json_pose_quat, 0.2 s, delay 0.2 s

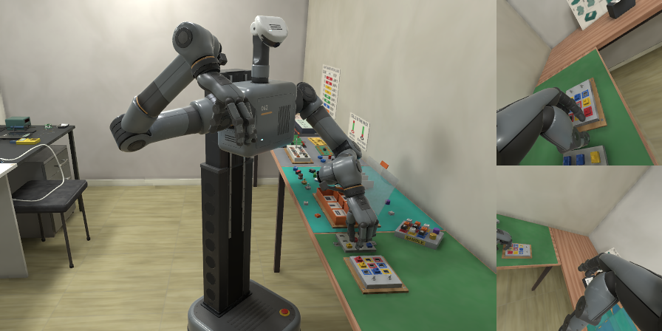R 354 -460 434, 0 0 -100, 100 0 0, 96, tips 17 -13 122, 29 106 123, 6 107 125, -18 107 121. L 524 -85 60, -5 4 -100, -91 41 6, 9, tips 17 -28 124, 25 -64 125, 6 -44 74, -13 -40 66. Base. Camera 918 -1036 644, -62 71 -34, 74 67 2
{"right": {"position": [0.354, -0.460, 0.434], "rotation": [0.001, -0.707, -0.707, -0.001], "gripper": 0.096, "thumb": [0.017, -0.013, 0.122], "index": [0.029, 0.106, 0.123], "middle": [0.006, 0.107, 0.125], "ring": [-0.018, 0.107, 0.121]}, "left": {"position": [0.524, -0.085, 0.060], "rotation": [0.008, 0.542, -0.840, -0.031], "gripper": 0.009, "thumb": [0.017, -0.028, 0.124], "index": [0.025, -0.064, 0.125], "middle": [0.006, -0.044, 0.074], "ring": [-0.013, -0.040, 0.066]}, "base": [0.000, 0.000, 0.000]}

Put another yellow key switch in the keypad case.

{"right": {"position": [0.353, -0.459, 0.434], "rotation": [0.000, -0.707, -0.707, 0.000]}, "left": {"position": [0.495, -0.056, 0.044], "rotation": [-0.002, 0.534, -0.845, 0.001], "index": [0.025, -0.065, 0.126], "middle": [0.006, -0.044, 0.075]}}
